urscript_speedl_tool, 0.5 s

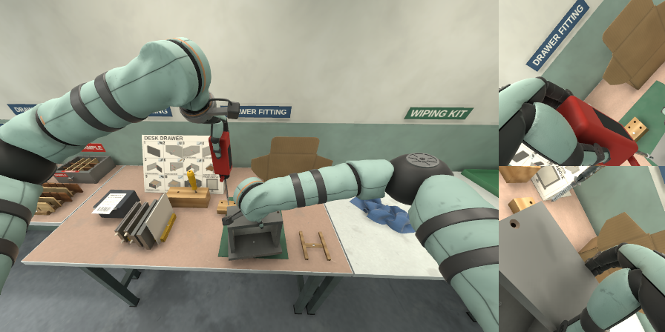R 27 438 342, 21 98 2, -9 1 100, 74, tips 9 -3 105, 18 83 106, 4 84 105. L -70 207 361, 3 100 0, -14 0 -99, 35, tips 13 -11 105, 18 -59 105, 4 -59 105. Base. Camera 631, 0 59 81, 100 0 0

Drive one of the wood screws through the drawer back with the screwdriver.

speedl(in_tool([0.000, 0.000, 0.000, 0.00, 0.00, 0.00]), a=5) # right
rq_move(68) # right
set_thumb([0.000, 0.000, 0.000]) # right
set_index([0.000, 0.000, 0.000]) # right
set_middle([0.000, 0.000, 0.000]) # right
speedl(in_tool([0.017, 0.050, 0.024, 0.00, 0.00, 0.00]), a=5) # left
rq_move(191) # left
set_thumb([0.000, 0.000, 0.000]) # left
set_index([0.000, 0.000, 0.000]) # left
set_middle([0.000, 0.000, 0.000]) # left
set_base([0.000, 0.000, 0.000])
